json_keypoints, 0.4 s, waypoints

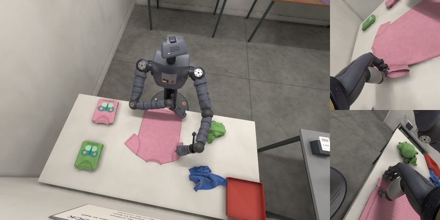R 313 141 20, 0 1 -100, -1 100 1, 42, tips 15 18 124, 21 75 126, 4 75 126, -12 76 122, -28 77 109. L 649 188 70, -1 0 -100, -18 98 1, 0, tips 15 -51 119, 24 -57 126, 4 -56 125, -12 -50 122, -28 -52 109. Base. Camera 881 98 1298, -41 -7 -91, -18 98 1
{"right": {"points": [313.3, 139.4, 140.4, 313.3, 110.3, 20.0, 313.0, 171.9, 20.8], "thumb": [14.7, 18.4, 124.4], "index": [21.2, 75.0, 125.7], "middle": [3.8, 75.0, 125.5], "ring": [-12.2, 75.6, 121.8], "little": [-27.5, 77.4, 109.4]}, "left": {"points": [649.4, 187.7, 190.3, 646.9, 198.0, 70.4, 650.5, 178.3, 70.3], "thumb": [14.6, -51.4, 119.4], "index": [23.8, -57.3, 125.9], "middle": [4.0, -56.0, 124.7], "ring": [-12.1, -50.3, 121.6], "little": [-27.9, -52.0, 109.2]}, "base": [0.0, 0.0, 0.000]}

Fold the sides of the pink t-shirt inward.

{"right": {"points": [314.5, 139.0, 134.2, 314.6, 111.6, 13.8, 314.3, 169.8, 14.6], "thumb": [15.0, 20.3, 124.3], "index": [21.2, 73.0, 125.7], "middle": [3.8, 73.0, 125.5], "ring": [-12.2, 73.6, 121.8], "little": [-27.5, 75.4, 109.4]}, "left": {"points": [649.3, 187.9, 190.3, 646.8, 198.2, 70.4, 650.4, 178.6, 70.3], "thumb": [20.7, -78.1, 102.0], "index": [18.9, -32.2, 113.7], "middle": [4.9, -44.8, 119.4], "ring": [-12.1, -50.2, 121.6], "little": [-27.8, -52.0, 109.2]}}
